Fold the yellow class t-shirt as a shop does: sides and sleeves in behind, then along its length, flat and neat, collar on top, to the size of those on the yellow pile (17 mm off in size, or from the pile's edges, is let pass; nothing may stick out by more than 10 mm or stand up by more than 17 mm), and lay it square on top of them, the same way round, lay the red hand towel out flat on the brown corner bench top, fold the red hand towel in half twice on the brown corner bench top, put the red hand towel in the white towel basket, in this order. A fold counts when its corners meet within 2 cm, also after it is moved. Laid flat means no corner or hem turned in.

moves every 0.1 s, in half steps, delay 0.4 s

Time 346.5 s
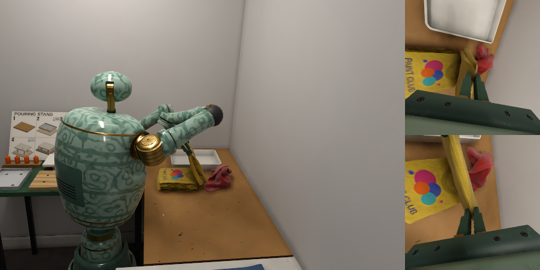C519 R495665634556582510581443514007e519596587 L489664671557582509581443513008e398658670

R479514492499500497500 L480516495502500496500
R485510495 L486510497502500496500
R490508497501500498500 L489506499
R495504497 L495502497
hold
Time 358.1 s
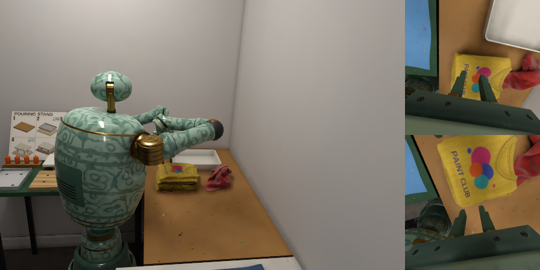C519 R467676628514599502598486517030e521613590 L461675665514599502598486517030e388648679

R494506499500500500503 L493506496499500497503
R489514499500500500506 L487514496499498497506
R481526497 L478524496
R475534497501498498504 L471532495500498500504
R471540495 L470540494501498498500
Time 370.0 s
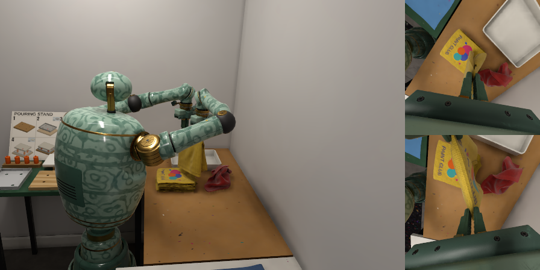C519 R508643632500600500576500565008e531595564 L485643662500600500576500565006e416609664

L499498497
hold
R500498500499498502500 L499500497500498500500
R502498501499494502500 L497500496500494500500
R506500501500490500500 L496498494499490502500
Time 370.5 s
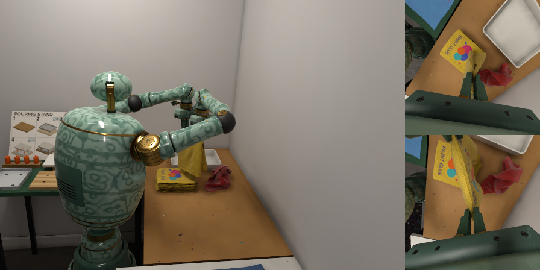C519 R508643633500600500576500565008e531595564 L485643662500600500576500565007e417609664

R508498502500486500500 L495498491499486502500
R512498504499482502500 L495498487499482502500
R513498506497478501500 L494498486499478502500
R513498506497474501500 L493498483496474503500
R513498506497472501500 L494498481496472503500
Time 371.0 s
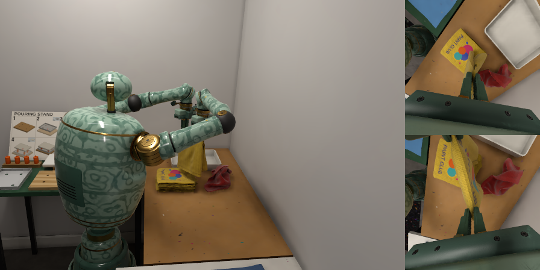C519 R509644633500600500572500569008e531595564 L485643661499600500572501569007e416609664

R513498509497470501500 L495498479496470503500
R515498510497470501500 L495498478496470503500
R513500511497470501500 L495498478496470503500
R511500510497470501500 L496498476496470503500
R511498510497470501500 L498498477497470501500
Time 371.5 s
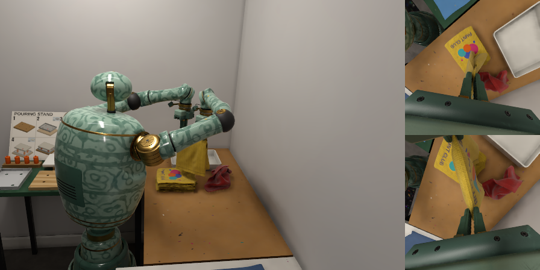C519 R513643635499600497554503584008e530594565 L483643657498600498555503584007e415606665

R511498510497472501500 L499498479497472501500
R508498511497474501500 L499498479497474501500
R507498508497476501500 L501498480497476501500
R505498507498480499500 L499498484497480501500
R504498506498484499500 L500498487497484501500
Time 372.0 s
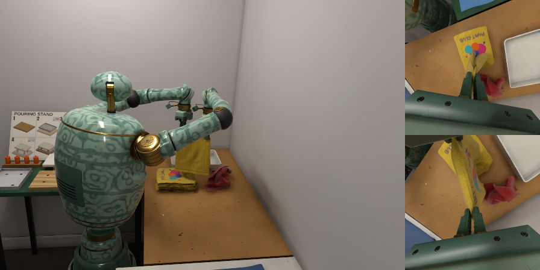C519 R517643638498600494526506596008e527593570 L483643650498600494526506596007e415603664

R500498504500488500500 L500498491499488502500
R499498502500494500500 L501498494500492500500
R500498500500498500500
hold
hold
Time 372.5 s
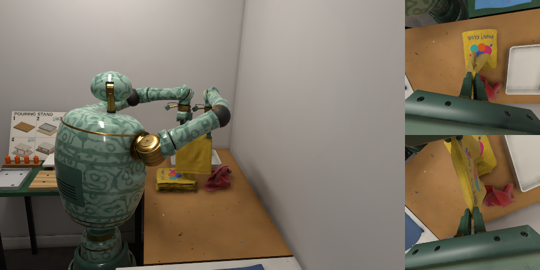C519 R518643640499600491510509599008e526592572 L483643647499600492510508599007e414601664

hold
B500499495
B499497484
B499494471
B498492460
B498490450
B497489440
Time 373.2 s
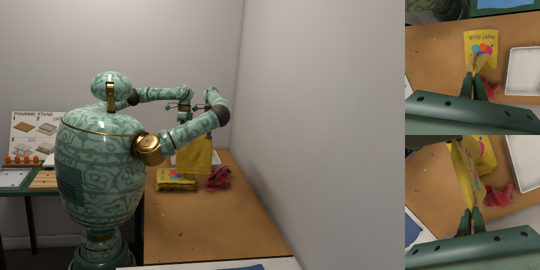C519 R519643639500600491509509599008e526591570 L484643645500600492509508599007e417601663

B497487433
B496486428
B496485424
B496485422
B497486424
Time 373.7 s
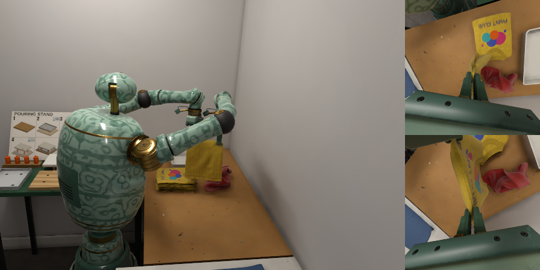C519 R533643616498600492524509597008e529591548 L499643628498600492524508597007e434601656

B497486427
B497487432
B497488438
B497490447
B498491456
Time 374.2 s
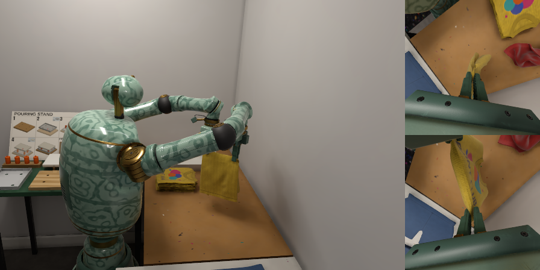C519 R548643570496600493550508586008e525592506 L519643590496600493550508586007e464601636

B499493467
B499496480
B499499492
hold
hold
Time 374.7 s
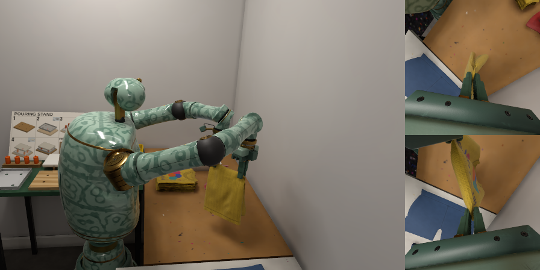C519 R550643533494600494568508573008e514592475 L526643559495600494568508573006e483601615

L498500499
hold
hold
hold
hold
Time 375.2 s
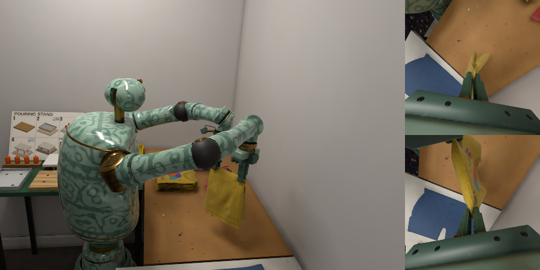C519 R549643527494600494570508570008e511592471 L527643554494600494570508571006e486601612

hold
hold
hold
hold
hold
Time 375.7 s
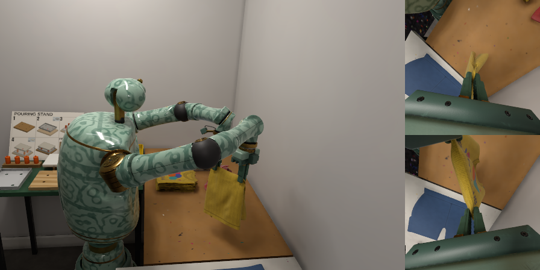C519 R550643527494600494570508570008e511592471 L527643554494600494570508571006e486601612

hold
hold
hold
hold
hold
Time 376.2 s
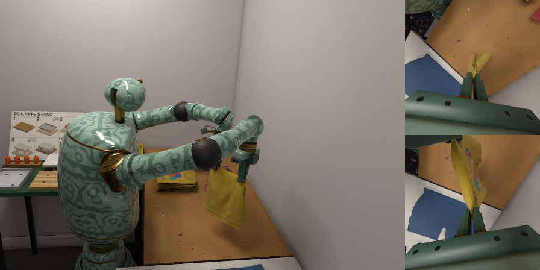C519 R550643527494600494570508570008e511592471 L527643554494600494570508571006e486601612

hold
hold
R499500497500498500500 L500500496499498502500
R498500495499494502500 L501502489498494504500
R503502490496488503500 L500504482498488504500
